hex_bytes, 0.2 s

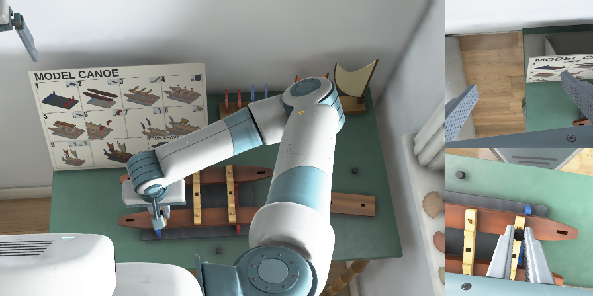R -143 1239 392, 0 100 0, -100 0 -6, 15. L -480 1003 670, 0 100 0, 99 0 15, 128. Base. Camera 1362, 0 91 41, 100 0 0

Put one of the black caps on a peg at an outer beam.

7FF7FC86B800800800FFF800800800800800800000800800800
